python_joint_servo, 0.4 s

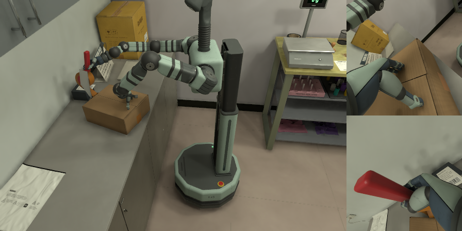R joints 75 30 123 68 28 15 0, 755 -104 1116, 49 87 -1, 79 -45 -41, 11, tips -5 27 101, 16 47 103, 3 54 105, -10 63 103. L joints 124 3 6 87 -40 -32 -69, 503 47 934, 0 -4 -100, 7 100 -4, 81, tips 13 11 102, 18 -89 104, 3 -90 105, -11 -90 102. Torso joints 730. Base. Camera 247 1331 1895, 0 -77 -64, -100 4 -4
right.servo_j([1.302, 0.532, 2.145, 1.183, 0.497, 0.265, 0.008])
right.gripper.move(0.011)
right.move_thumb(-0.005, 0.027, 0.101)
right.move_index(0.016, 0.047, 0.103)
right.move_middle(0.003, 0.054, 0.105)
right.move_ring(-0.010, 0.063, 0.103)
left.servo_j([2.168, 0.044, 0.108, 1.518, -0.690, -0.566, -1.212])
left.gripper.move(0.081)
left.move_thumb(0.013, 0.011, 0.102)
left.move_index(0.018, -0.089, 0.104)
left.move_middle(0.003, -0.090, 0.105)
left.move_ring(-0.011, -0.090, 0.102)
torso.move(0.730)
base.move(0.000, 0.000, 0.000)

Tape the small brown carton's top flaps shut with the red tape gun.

right.servo_j([1.237, 0.589, 2.068, 1.368, 0.256, 0.343, -0.162])
right.gripper.move(0.001)
right.move_thumb(0.025, 0.071, 0.070)
right.move_index(0.016, 0.034, 0.098)
right.move_middle(0.004, 0.034, 0.096)
right.move_ring(-0.011, 0.047, 0.097)
left.servo_j([2.137, 0.055, 0.111, 1.505, -0.698, -0.562, -1.223])
left.gripper.move(0.073)
left.move_thumb(0.009, 0.003, 0.104)
left.move_index(0.018, -0.090, 0.104)
left.move_middle(0.004, -0.090, 0.105)
